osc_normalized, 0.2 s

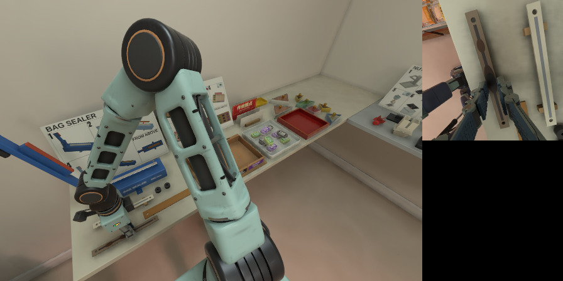R 341 206 28, 0 0 -100, 100 0 0, 19. Base. Camera -10 90 673, 62 -40 -68, -54 -84 0

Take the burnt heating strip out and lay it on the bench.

[-0.001, 0.001, -0.036, 0.000, 0.000, 0.000, 1.00, 0.000, 0.000, 0.000]
